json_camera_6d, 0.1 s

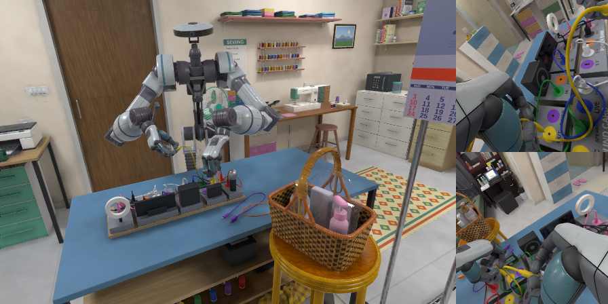R -224 0 1123, 82 52 22, -13 56 -82, 0, tips 25 45 133, 27 70 135, 9 56 79. L -57 99 1079, 11 94 32, 41 -34 85, 0, tips 24 -50 134, 27 -71 136, 9 -54 85. Base. Camera 576, -4 -94 -35
{"right": {"position": [-0.224, 0.000, 1.123], "rotation": [0.552, -0.647, -0.526, -0.132, 0.555, -0.821], "gripper": 0.000, "thumb": [0.025, 0.045, 0.133], "index": [0.027, 0.070, 0.135], "middle": [0.009, 0.056, 0.079]}, "left": {"position": [-0.057, 0.099, 1.079], "rotation": [-0.907, -0.041, 0.420, 0.408, -0.336, 0.849], "gripper": 0.000, "thumb": [0.024, -0.050, 0.134], "index": [0.027, -0.071, 0.136], "middle": [0.009, -0.054, 0.085]}, "base": [0.000, 0.000, 0.000]}

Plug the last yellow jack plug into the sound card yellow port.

{"right": {"position": [-0.224, 0.002, 1.124], "rotation": [0.553, -0.645, -0.526, -0.135, 0.554, -0.821], "gripper": 0.000, "thumb": [0.025, 0.050, 0.131], "index": [0.028, 0.065, 0.133], "middle": [0.009, 0.056, 0.079]}, "left": {"position": [-0.057, 0.100, 1.080], "rotation": [-0.907, -0.042, 0.418, 0.408, -0.333, 0.850], "gripper": 0.000, "thumb": [0.025, -0.054, 0.132], "index": [0.028, -0.066, 0.134], "middle": [0.009, -0.054, 0.085]}, "base": [0.000, 0.000, 0.000]}
